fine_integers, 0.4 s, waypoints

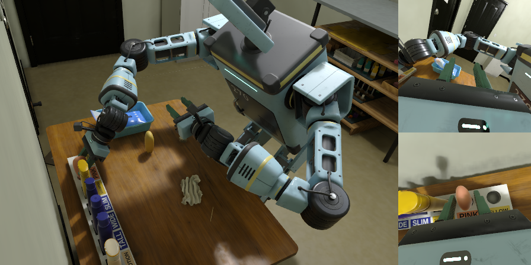R 712 -146 767, 62 -6 -78, -9 -100 0, 42. L 426 -3 1013, -1 -100 -1, -98 1 21, 44. Base. Camera 899 719 1598, -48 -61 -62, -82 57 7
71159,-14640,76680,29299,-1301,10278,4248,42641,-310,101281,13025,-10631,10437,4366,0,0,0

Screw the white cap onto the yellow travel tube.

70469,-14557,77891,29303,-1313,10293,4722,42318,-692,100631,13051,-11356,10774,4366,-9,14,0
